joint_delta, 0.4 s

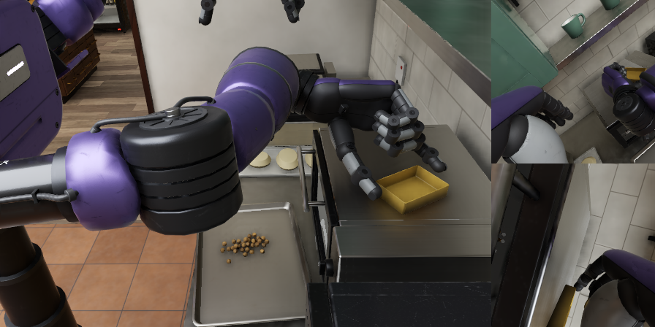R joints 97 -2 -101 82 -152 100 -150, 891 -9 295, 45 -79 -42, 87 49 0, 92, tips 26 2 218, 26 163 220, 11 76 130, -17 69 115, -38 69 104. L joints 122 54 -77 122 91 -99 68, 593 300 532, 0 1 -100, -100 0 0, 168, tips 26 19 216, 37 -182 218, 7 -183 219, -22 -184 213, -49 -181 180. Torso joints 546. Camera 638 -681 774, -6 83 -55, 100 4 -5

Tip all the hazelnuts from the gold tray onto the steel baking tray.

R528480525517528541493508t500494500i500505500m500500500r500501501l500500501 L501499500499500499500500 T499
